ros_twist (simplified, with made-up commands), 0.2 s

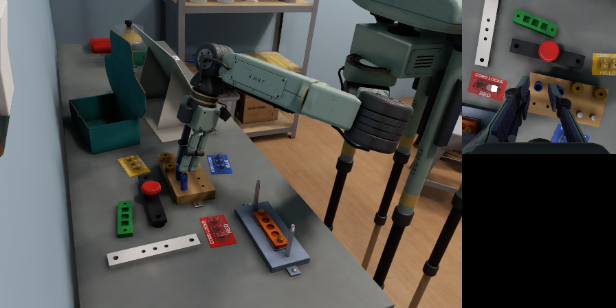R 708 -3 112, 28 6 -96, 23 -97 0, 30. Base. Camera 920 764 611, -34 -79 -51, -93 35 7

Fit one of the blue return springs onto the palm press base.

twist: {linear: {x: 0.001, y: -0.004, z: -0.002}, angular: {x: 0.01, y: 0.02, z: -0.01}}
gripper: {position: 0.030}
cmd_vel: {linear: {x: 0.000, y: 0.000}, angular: {z: 0.00}}
